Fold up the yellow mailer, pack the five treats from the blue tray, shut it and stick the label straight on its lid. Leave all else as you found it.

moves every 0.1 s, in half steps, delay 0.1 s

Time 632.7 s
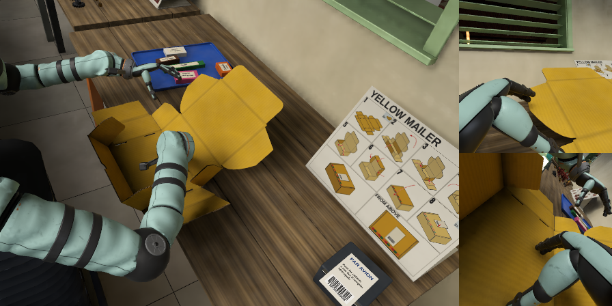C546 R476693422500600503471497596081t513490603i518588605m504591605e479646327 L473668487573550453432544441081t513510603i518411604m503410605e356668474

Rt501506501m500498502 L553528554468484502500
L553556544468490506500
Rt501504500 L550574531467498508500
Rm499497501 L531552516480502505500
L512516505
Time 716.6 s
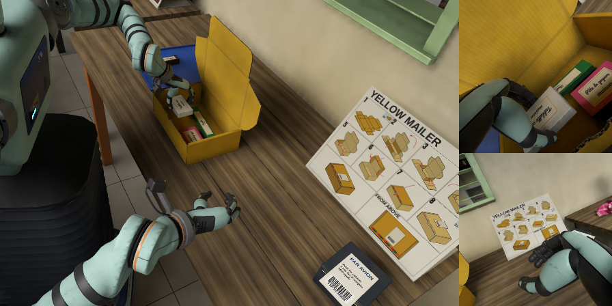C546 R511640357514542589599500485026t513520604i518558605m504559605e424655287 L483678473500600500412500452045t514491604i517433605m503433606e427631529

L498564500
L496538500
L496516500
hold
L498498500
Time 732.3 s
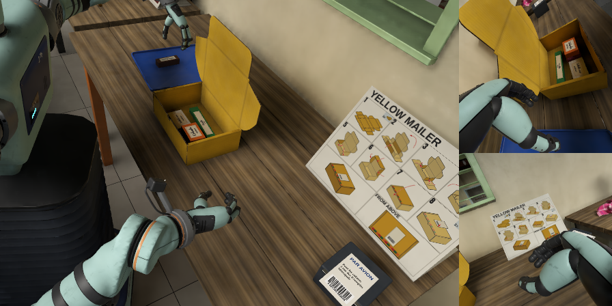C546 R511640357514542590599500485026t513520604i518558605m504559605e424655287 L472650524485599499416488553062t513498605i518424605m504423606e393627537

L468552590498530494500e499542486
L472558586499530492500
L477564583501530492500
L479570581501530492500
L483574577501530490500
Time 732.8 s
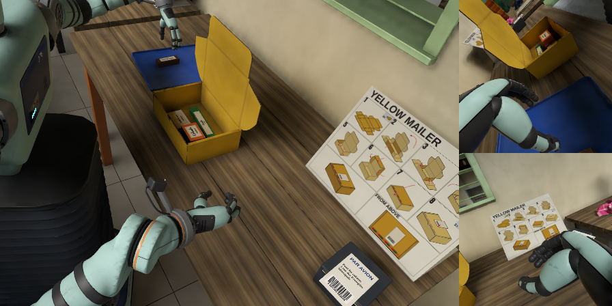C546 R511640357514543589599500485026t513520604i518558605m504559605e424655287 L464667551495600499437498577062t513498605i518424605m504423606e394638533

L488574567503526490500
L494548536502516494500
L497516508
hold
hold
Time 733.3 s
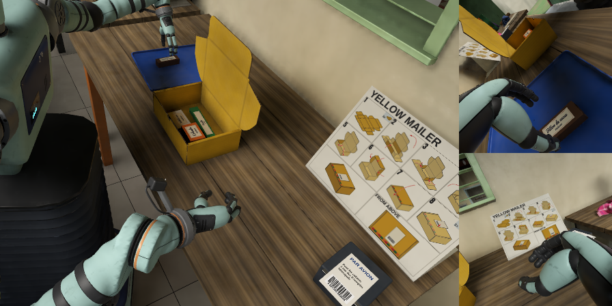C546 R511640357514543589599500485026t513520604i518558605m504559605e424655287 L463677560501600499447501585062t513498605i518424605m504423606e401640532

hold
hold
hold
L498500498
hold
hold
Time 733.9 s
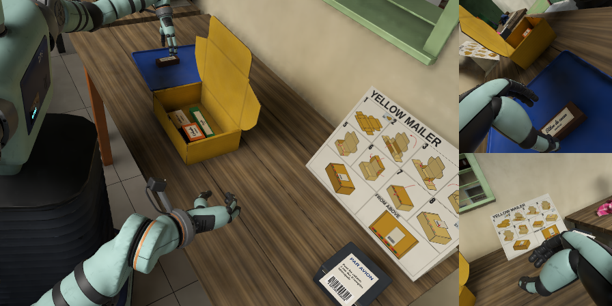C546 R511640357514543589599500485026t513520604i518558605m504559605e424655287 L463678560500600500447500585062t513498605i518424605m504423606e401641532

hold
L500528498500502500500t500495500i500506500m500505500
L500558500e523532481
L500556500502502500500t500495500i500506500
L498538498t500495500i500505500m500505500
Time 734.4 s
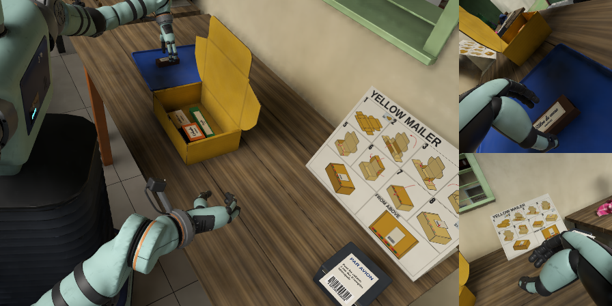C546 R511640357514543589599500485026t513520604i518558605m504559605e424655287 L463687560500600499448501585054t513495605i518429605m504427606e403644530

L498516498t500496500i500503500m500505500
L496502500t499500500i500501500m500501500
Lt500495500i500504500m500502499
Lt500498500i500501500
Lt500496500i500503500m500502500
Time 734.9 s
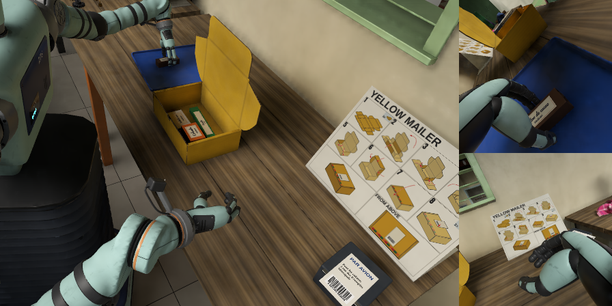C546 R511640357514543589599500485026t513520604i518558605m504559605e424655287 L463690560500600500448500585044t513489605i518434605m504432605e405646529

Lt500499500i500499500
Lt500501500
L498494498t500501500
Li500499500
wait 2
Lt500495500i500505500m500505500
hold
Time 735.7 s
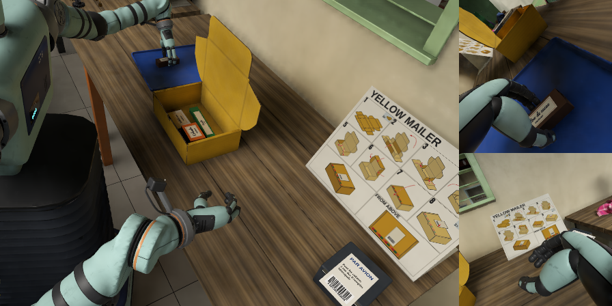C546 R511640357514543589599500485026t513520604i518558605m504559605e424655287 L463690560500600500448500585044t513489605i518433605m504433605e405646529

Lt500495500i500505500m500505500
Lt500495500i500505500m499505500
Lt500496500i500505500m499505500
Lt500496500i500505500m500505500
Lt500495500i500505500m500505500
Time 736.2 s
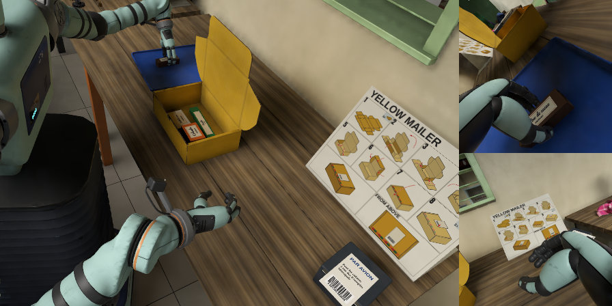C546 R511640357514543589599500485026t513520604i518558605m504559605e424655287 L463690560500600500448500585030t513483605i518440605m503440605e405646529

Lt500499500i500501500m500501500
Lt500493498i500503499m500502499
Lt501486497i500507498m500504498
Lt501482495i499510497m500506497
Lt501484496
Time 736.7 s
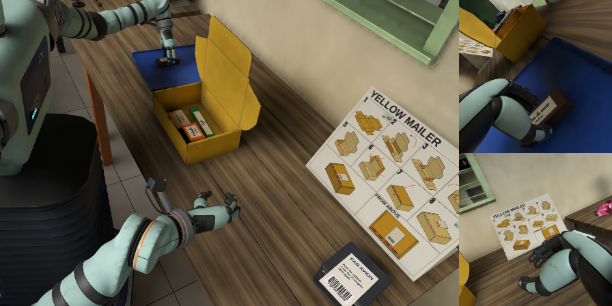C546 R511640357514543589599500485026t513520604i518558605m504559605e424655287 L463690560500600500448500585026t513480604i518443605m503442605e405646529

L498474498t501483496i499511497m500507498
L498436498
L503414484500494500500
L509412458500486504500
L515424431497478508500
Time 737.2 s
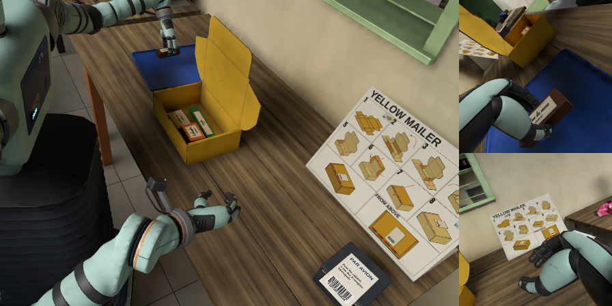C546 R511640357514543589599500485026t513520604i518558605m504559605e424655287 L464675557499600501444498583025t513480605i517443605m503443605e398641532

L520446409495470508500e466504498
L525464399495466508500e474514492
L525474397495464510500e482512495
L525482393495466510500e490510495
L529484394498468506500e502508496
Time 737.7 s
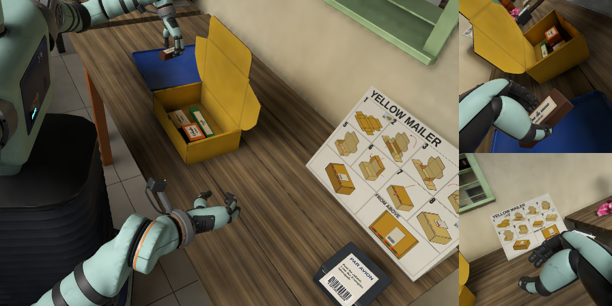C546 R511640357514542589599500485026t513520604i518558605m504559605e424655287 L470666533490599498423493564025t513480605i517443605m503443605e392642531

L531484394498472504500e514504497
L531486394500476504500e526502500
L533486396504478502500e540498501
L537488396506482500500e554494499
L539488396506484498500e566494496
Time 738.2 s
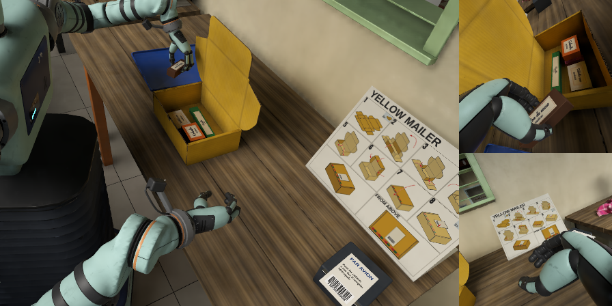C546 R511640357514543589599500485026t513520604i518558605m504559605e424655287 L480663501485599499410487542025t513480605i517443605m503443605e400642531

L539488396506484496500e577496491
L537490396504484496500e583502481
L535490394502482494500e588506472
L535490394503480492500e591508462
L533492396501478492500e593510452
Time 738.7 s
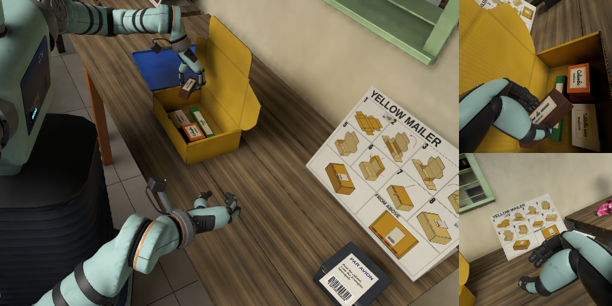C546 R511640357514543589599500485026t513520604i518558605m504559605e424655287 L490661476487599502405487527025t513480605i517443605m503443605e418641528

L533492394501478492500e592510442
L533492394501478492500e593510432
L531492396499476490500e587508423
L529494396499476490500e582506415
L529492394499476490500e576500407
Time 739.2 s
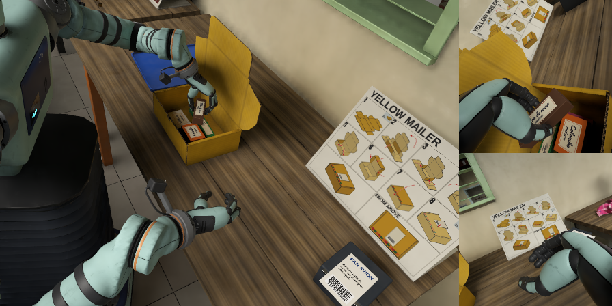C546 R511640357514542589599500485026t513520604i518558605m504559605e424655287 L500661444495600501400495503025t513480605i517443605m503443605e448643507

L529492394499474490500e567498400
L521494419501480490500
L508494462500492494500t500483495m501506498
hold
hold
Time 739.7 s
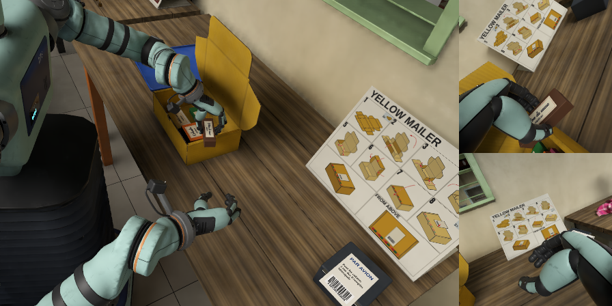C546 R511640356514542590599500485026t513520604i518558605m504559605e424655287 L506660428500600501401500490025t512480604i517443605m503443605e459642491

hold
hold
hold
L496498500
L496498502
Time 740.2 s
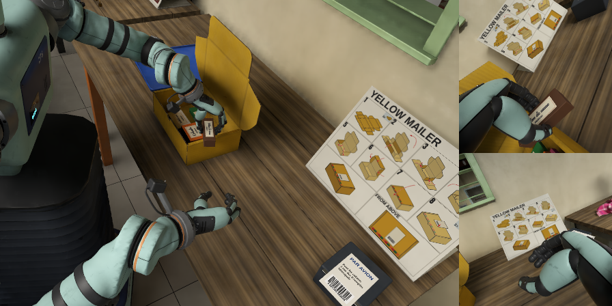C546 R511640357514542590599500485026t513520604i518558605m504559605e424655287 L506660428500600500401500490025t512480604i517443605m503443605e459642491

hold
hold
hold
B500500503
B499501515
B498501532
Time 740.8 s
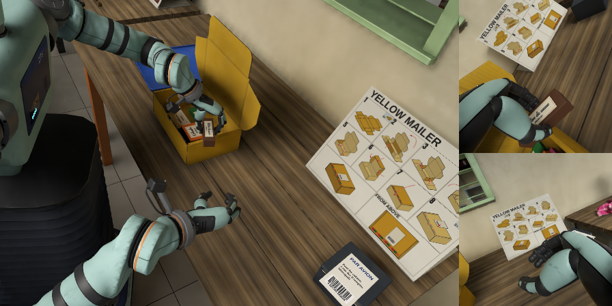C546 R511640357513542590599500485026t513520604i518558605m504559605e424655287 L505660428500600500401500489025t512480604i517443605m503443605e458643492

B497502546
B496503557
B496503564
B496502566
B496502563
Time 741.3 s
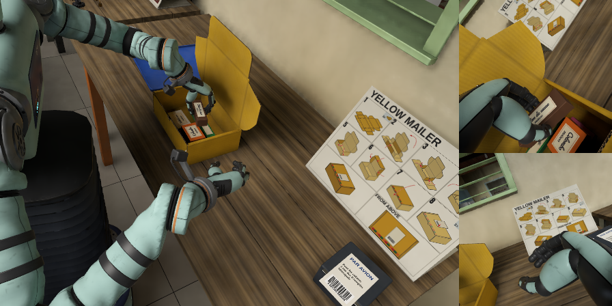C546 R516640385494542590600500506026t513520604i518558605m504559605e448655300 L495660454500600500405500469025t512480604i517443605m503443605e433643507

B496502556
B497502546
B498502531
B499501514
hold
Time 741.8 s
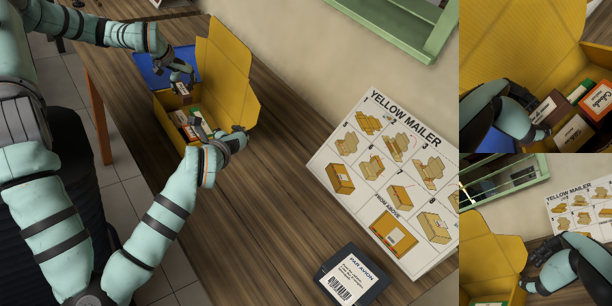C546 R515640408480542588597500523026t513520604i518558605m504559605e460655311 L483660472500600500411500454025t512480604i517443605m503443605e416643513

hold
hold
hold
hold
L496528504t502483496
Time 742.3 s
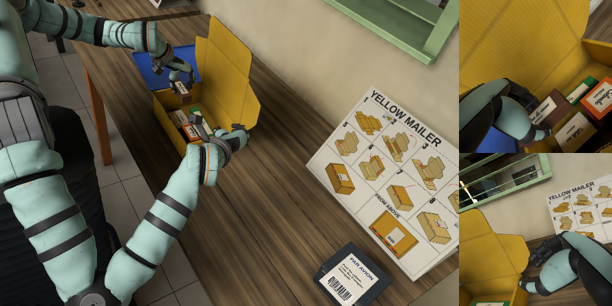C546 R515640408479542588597500523026t513520604i518558605m504559605e461655311 L483660472500600500412500453025t512480604i517443605m503443605e416643513

L494560506500498500500
L494572506
L496572504
L496568502
L496560500
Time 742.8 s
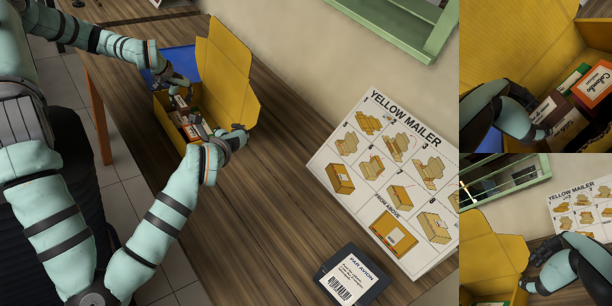C546 R515640408479542588597500523026t513520604i518558605m504559605e461655311 L483678473500600500412500452025t513480605i517443605m503443605e409651512

L498542502
L498524502
hold
L496500500
hold
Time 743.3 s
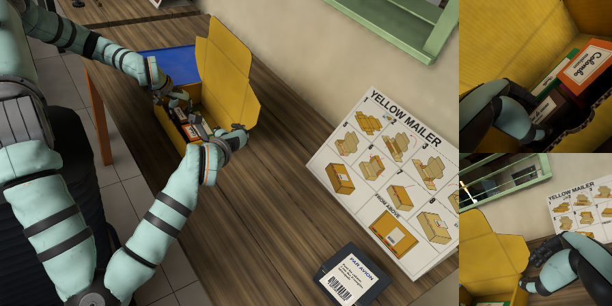C546 R515640408479542588597500523026t513520604i518558605m504559605e461655311 L483686473500600501412500452025t513480605i517443605m503443605e407654511

hold
L498498500t501487497i500508498m500505498
L498496500t500496499i500503499m500502499
L498494500t500501500i500499500m500499500
L498486500t500501500i500499500m500499500
L496448500t500501500i500498500m500498500
L496410502498498498500t500502500i500498500m500497500e523470510
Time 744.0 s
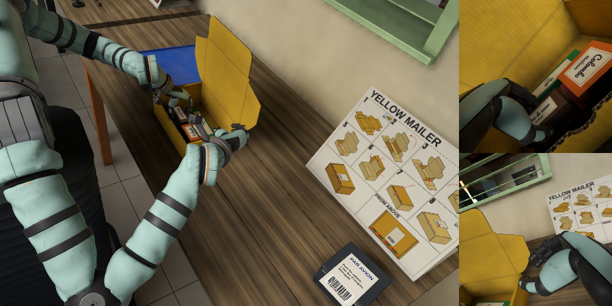C546 R515640408479542588597500523026t513520604i518558605m504559605e461655311 L483681473500600500412500452029t513483605i517441605m503441605e408653512

L495400512492498495500t500505500i500494500m500494500
L490406523487500491500t500506500i500493500m500493500
L485432539481500487500
L483460551475498482500t500502500
L480474555471498480500
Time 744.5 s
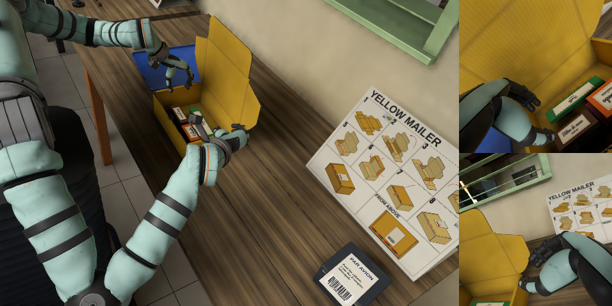C546 R515640408479542588597500523026t513520604i518558605m504559605e461655311 L480661480511598485413502451042t512488605i517434605m503433605e402647520

L480476555469498478500
L483476553469498478500
L483478553471498480500
L483478553471498480500
L483478553471498478500
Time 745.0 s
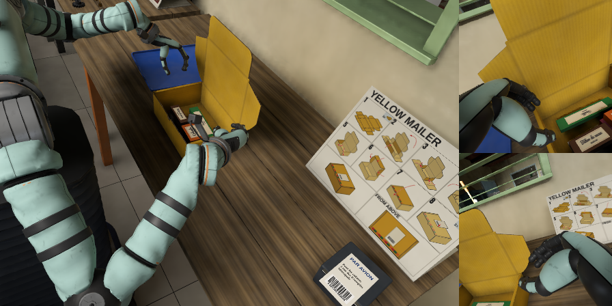C546 R515640408479542588597500523026t513520604i518558605m504559605e461655311 L476655494530586459414505449043t512488605i517434605m503433605e380649527

L484480555471496478500
R504496502 L488480557469496480500e448518491
R535496518 L494478560469494482500
R568498534500502500500 L504480562469490482500
R581498541 L514482569469488484500
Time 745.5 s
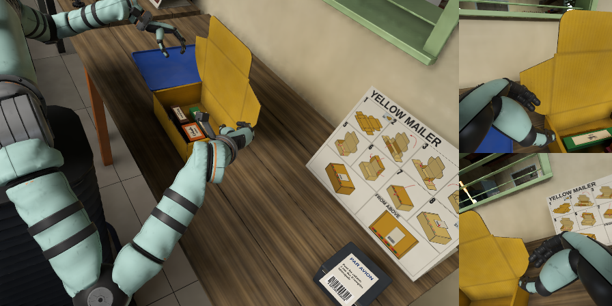C546 R523640412479542588597500523026t513520604i518558605m504559605e467654316 L475648510547564439418506443043t512488605i517434605m503433605e368653525

R581498545e558498566 L520480569469488486500
R571500555 L526478564471486486500
R554502562 L535476550475484486500
R524506560 L543482515487484491500
R495508552 L549490479496486496500
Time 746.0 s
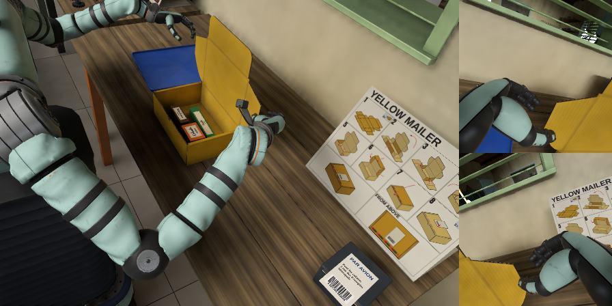C546 R539642428479542588597500523026t513520604i518559605m504559605e480653333 L485643524561542433427500432043t512488605i517433605m503433605e373654524

R483510543 L541498463
R482508535 L525504462e531518480
R487504519 L512502475
L503500490
R498496500
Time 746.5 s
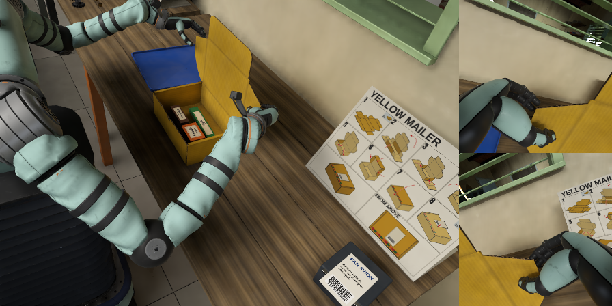C546 R536644436480542588597500522026t513520604i518559605m504559605e479656339 L491644517564542435429500430043t512488605i517433605m503433605e380658520

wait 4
R498498498 L496498500
hold
hold
hold
Rt500505500i500495500m500495500 Lt500494500i500505500m500505500
hold
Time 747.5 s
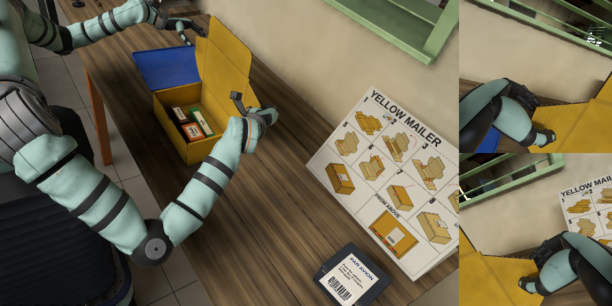C546 R536644436480542588598500522024t513521604i518558605m504558605e479656339 L491644518564542435429500430041t512487605i517434605m503434605e380658520

Ri500495500m500495500 Lt500494500m500505500
Rt500504500i500495500m500495500 Lt500495500i500505500m500505500
Rt500504500i500495500m500495500 Lt500495500m500505500
Rt500504500i500495500m500495500 Lt500495500i500504500m500505500
Rt500504500i500495500m500495500 Lt500495500i500504500m500505500
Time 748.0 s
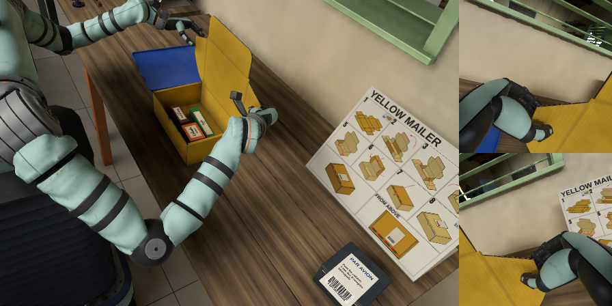C546 R536644436480542588598500522009t513528604i518550605m504550605e479656339 L491644518564542435429500430025t513479605i517442605m503442605e380658520

Rt500504500i500495500m500495500 Lt500495500i500504500m500505500
Rt499504500i500494500m500495500 Lt500495500i500504500m500505500
Rt499504500i500495500m500495500 Lt500495500i500504500m500505500
Rm500499500 Lt500495500i500504500m500505500
Rt501510497i499493497m500497498 Lt500494500i500504500m500505500
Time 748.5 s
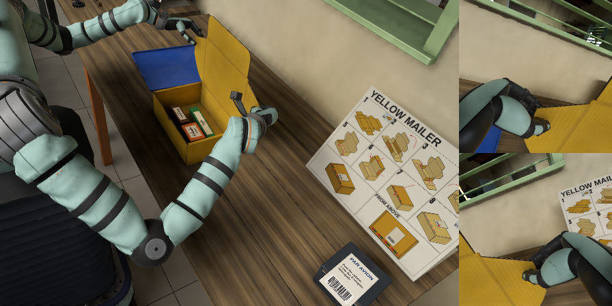C546 R536644435480542588598500522001t513531605i518544606m504546606e479656339 L491644518564542435429500430013t513473605i517447605m503449605e380658520

Rt503519492i499488494m500494496 Lt500494500i500505500m500506500
Rt504526486i499483490m500491494 Lt500494500i500505500m500506500
Ri499484491 Lt500494500i500505500m500506500
Rt503525487i498483491m501490495 Lt500499499i500505500m500501499
Li500505500
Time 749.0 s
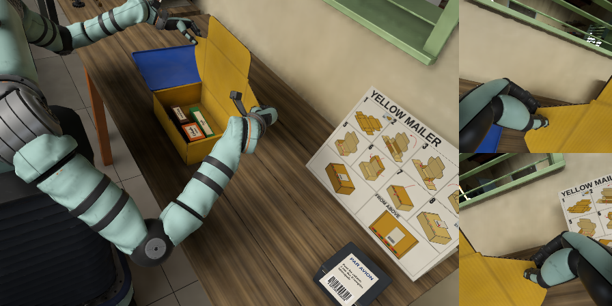C546 R536644436480542588597500522000t512534604i517543605m503545605e479656339 L491644518564542435429500430002t513468606i517453605m503454607e380658520

Rt504524488 Lt500490497i500503499m501505498
Lt502479493i500508496m501509497
Lt503471487i499513492m501512495
R494496498500504500500 L494496496500496500500t504470485i499516491m500513493
R486498497500510500500 L489498489500488502500t504472486
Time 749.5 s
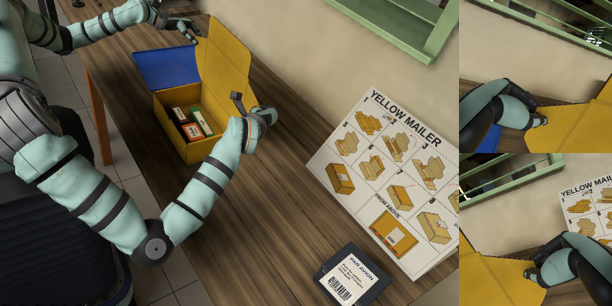C546 R536644436481543588598500521000t513534604i518543605m505545605e479657339 L491644517564542436430500429000t512465605i517455605m504454607e379658520

R476498496500516500500 L485498483500484500500
R470498498500520500500 L481500479500480500500i500516492
R464500502502522500500 L480502471500476500500
R458500505502526500500 L480502463500472500500
R451498509500532500500 L481500455498468500500
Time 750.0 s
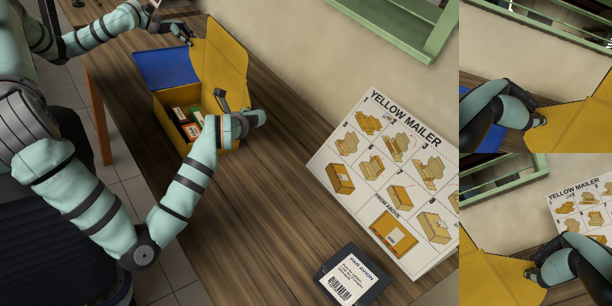C546 R529644434499542591600500501000t513534604i518543605m505544605e471665341 L486644512576543452446501416000t512465605i518455605m501455606e377666512

R449498515500536500500 L485500451498466500500
R453498521500536500500 L491498449500464500500
R454496527500536500500t503526487i498482491m499493497 L497498448500462500500
R458496533500538500500e456526589 L505496446500462500500e547524419
R461496540500538500500e475510579 L512496445498462500500t502471485m503509495e550508443
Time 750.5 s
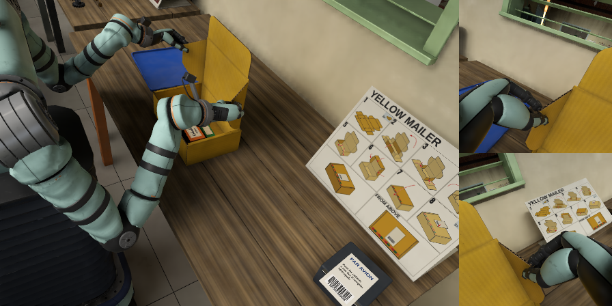C546 R518644438532542585594500465000t514532604i517543605m503542604e457676361 L484644501589543482479501402000t514466605i518454605m501456605e386677490

R467496542500534500500m501495498e492498566 L517496449498466500500e551498459
R475498542502530500500e494494564 L523496453500472500500e551494461
R468506530502522500500e479502545 L509504456498480498500t499473486m501513494e527502460
R451520507504512500500t499527487m501492496e463514510 L481518455498488496500e486514465
R444532492506504498500 L463532458498496494500e455520479
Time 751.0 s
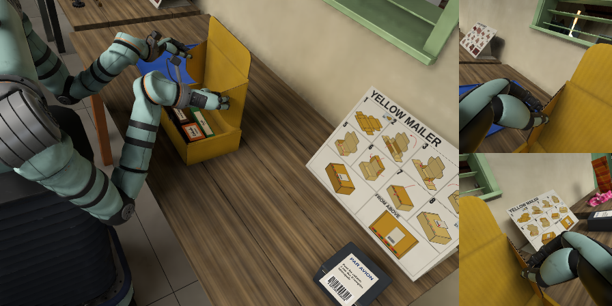C546 R511646443555541573580499440002t516532605i517547606m504546606e451678373 L484646492591541508508501400000t515465605i518450606m500454606e393678478

R449542487506500498500 L460540465499500492500m504514493e438518494
R457550481506498496500 L462548473499502492500e431516506
R463558478508498497500 L461556479499504492500e425514507
R471560476506498498500e460512437 L463556488499502492500t499473487i497522489e426510503
R480558475506498498500e464506442 L468554496499502492500e432504504
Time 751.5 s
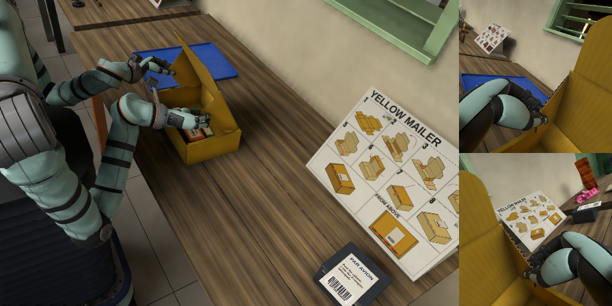C546 R501657437560533573577499437000t513534604i517546606m504544605e442682361 L473657487593534512512501401000t514464605i519452605m507453607e378682477

R489544481504500498500t502525488i498478490m500491496e481500455 L478540501498502494500e450502501
R494524494502498500500 L490520499t503474487i497519491e476500498
hold
hold
hold
Rt502522490i497482492m500493496 L496500498500514504500t502486495i498510496m497509496e483498511
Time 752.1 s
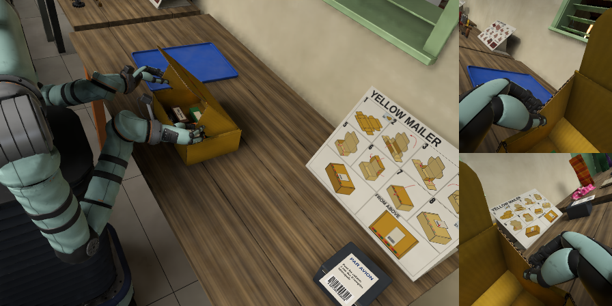C546 R499664433561530573577499436000t513533604i519545606m504544606e437682352 L469664487595530513513500401000t511465605i520453605m508453608e367683477

Rt502519492i497484493m500494497 L490500499500528506500t499500500i499500500m500501500e464494526
Rt502517493i498486494m500495497 L482498499497536508500t500501500i500499500m501499500
Rt501516494 L478498499499538510500t500501500i500499500m501499500
Rt500515494i495487494m500497498 L478500501501538510500t501500499i500500499m501499499
Rt499515494 L480500503501538510500t501501499i500499499m500499499
